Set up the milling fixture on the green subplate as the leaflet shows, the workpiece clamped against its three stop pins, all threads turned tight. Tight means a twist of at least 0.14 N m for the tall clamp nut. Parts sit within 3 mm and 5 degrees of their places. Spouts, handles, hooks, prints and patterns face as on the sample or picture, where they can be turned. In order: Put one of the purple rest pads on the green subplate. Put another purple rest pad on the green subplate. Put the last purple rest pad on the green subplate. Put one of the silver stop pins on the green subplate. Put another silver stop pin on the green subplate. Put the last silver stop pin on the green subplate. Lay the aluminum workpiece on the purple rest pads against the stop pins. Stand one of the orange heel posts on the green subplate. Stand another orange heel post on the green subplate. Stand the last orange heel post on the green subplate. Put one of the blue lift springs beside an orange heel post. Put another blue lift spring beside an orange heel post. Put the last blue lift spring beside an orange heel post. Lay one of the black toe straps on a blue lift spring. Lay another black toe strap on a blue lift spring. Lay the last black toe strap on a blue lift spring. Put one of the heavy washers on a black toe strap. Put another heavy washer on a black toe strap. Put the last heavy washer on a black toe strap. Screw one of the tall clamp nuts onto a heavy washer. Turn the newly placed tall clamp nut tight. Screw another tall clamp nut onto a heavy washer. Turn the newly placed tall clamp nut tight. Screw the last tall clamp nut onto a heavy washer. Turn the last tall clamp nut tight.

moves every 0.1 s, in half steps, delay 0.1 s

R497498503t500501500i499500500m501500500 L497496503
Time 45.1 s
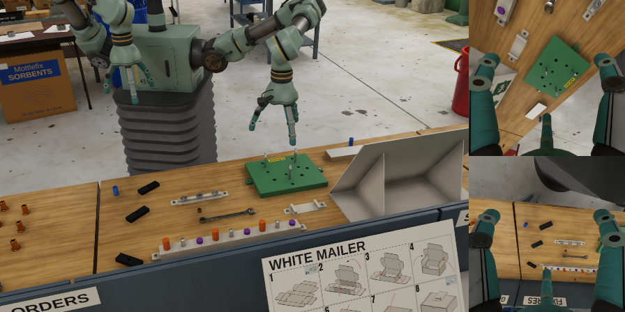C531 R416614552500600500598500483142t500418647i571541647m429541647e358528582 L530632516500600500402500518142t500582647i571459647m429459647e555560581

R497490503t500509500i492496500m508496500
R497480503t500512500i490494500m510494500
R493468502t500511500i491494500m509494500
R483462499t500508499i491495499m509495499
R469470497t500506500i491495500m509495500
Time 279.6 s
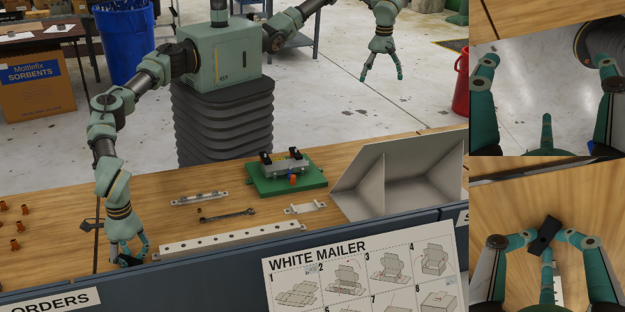C531 R428686444501600500541500591028t500476647i518512646m483512646e409613511 L632632623500600500417500444142t500582647i571459647m429459647e606559687

Rt500507498i496495498m503494498
Ri497494498
hold
hold
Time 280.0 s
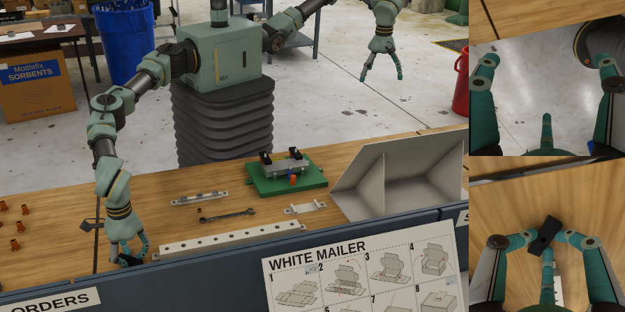C531 R428686444501600500541500591027t500476647i517511646m484511646e409613511 L632632623500600500417500444142t500582647i571459647m429459647e606559687

R497484503
R499470504i495496497m505495497
R505458507499498502500
R511454512500496500500
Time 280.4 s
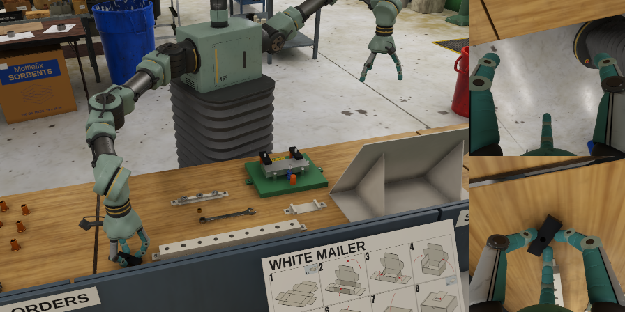C531 R428684444500600500541500591026t500475647i516511646m485511646e408612511 L632632623500600500417500444142t500582647i571459647m429459647e606559687

R523460519500490500500
R532470527500482500500
R547480537500472500500
R558486546500466500500
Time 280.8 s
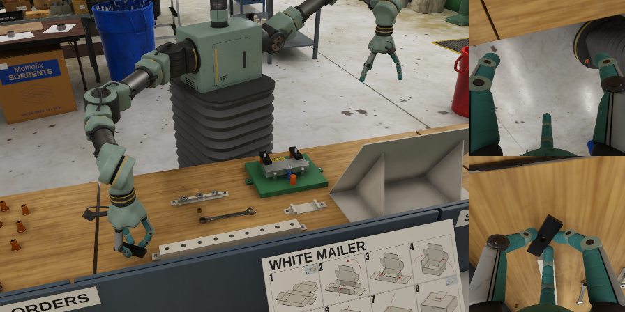C531 R431679446500600500536500593025t500475647i515511645m486511645e405609512 L632632623500600500417500444142t500582647i571459647m429459647e606559687

R570486554500460500500
R577486560500456500500
R580484563500452500500
R580484563500452500500
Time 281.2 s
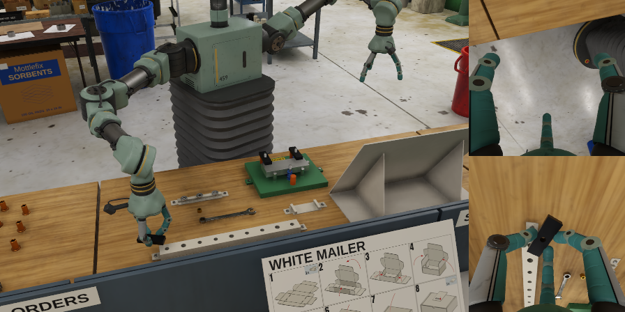C531 R443677456500600500511500599025t500475647i515511645m486511645e403607513 L632632623500600500417500444142t500582647i571459647m429459647e606559687

R582484562501452498500
R582484562501452498500
R582486564501452498500
R582486564500452500500
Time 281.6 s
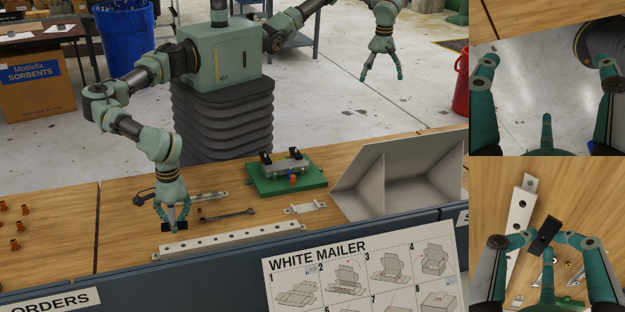C531 R456675465500600500487500599025t500475647i515511645m486511645e404606512 L633632623500600500417500444142t500582647i571459647m429459647e606559687

R582484564500452500500
R582484562500452500500
R582484562501454498500
R580486563501454498500
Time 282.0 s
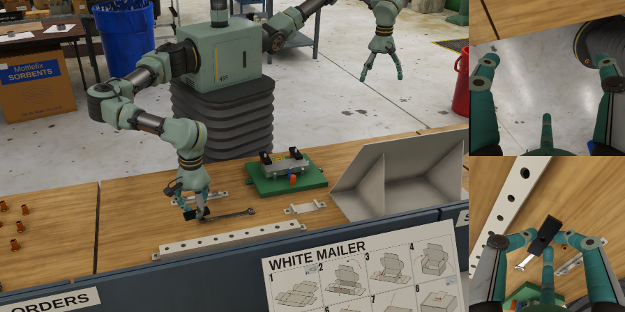C531 R469673475500600500460500591025t500475647i515511645m486511645e408605510 L633632623500600500417500444142t500582647i571459647m429459647e606559687

R580486563501452498500e555486481 Le501500496
R580484563500452500500
R580484563500452500500
R580484563500452500500
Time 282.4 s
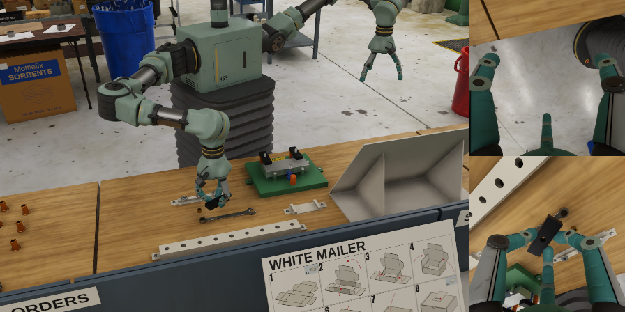C531 R485671487500600500433500575025t500475647i515511645m486511645e417603508 L633632623500600500417500444142t500582647i571459647m429459647e606559687

R580486563501452498500
R580486563501452498500
R580486563501454498500
R580484563500454500500
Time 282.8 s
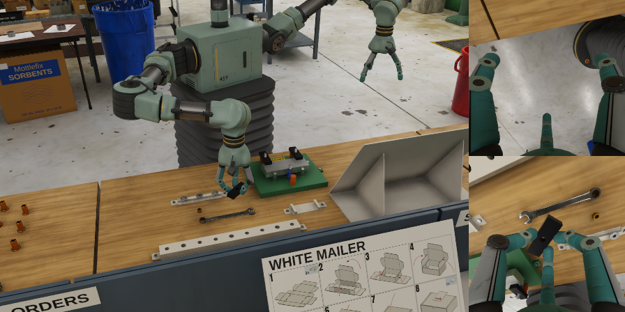C531 R499669497500600500415500553025t500475647i515511645m486511645e428601505 L633632623500600500417500444142t500582647i571459647m429459647e606559687

R580484563500452500500
R579484562498452499500
R579486562500452497500
R579486562501452498500
